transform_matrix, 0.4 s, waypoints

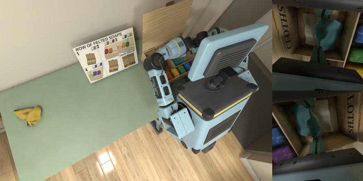R 472 -193 920, 18 4 -98, 98 -6 18, 4. L 482 -91 922, 20 -8 -98, -96 20 -21, 4. Base. Camera 131 556 1868, 22 -23 -95, -46 -88 10
right matrix: 0.052 0.982 0.183 0.472 0.998 -0.060 0.037 -0.193 0.047 0.180 -0.982 0.920; gripper: 0.004
left matrix: -0.215 -0.956 0.200 0.482 -0.976 0.204 -0.079 -0.091 0.035 -0.212 -0.977 0.922; gripper: 0.004
base: 0.000 0.000 0.000

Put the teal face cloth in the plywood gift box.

right matrix: 0.052 0.979 0.197 0.493 0.997 -0.061 0.040 -0.193 0.051 0.195 -0.980 0.903; gripper: 0.005
left matrix: -0.216 -0.953 0.211 0.503 -0.976 0.204 -0.079 -0.092 0.033 -0.223 -0.974 0.906
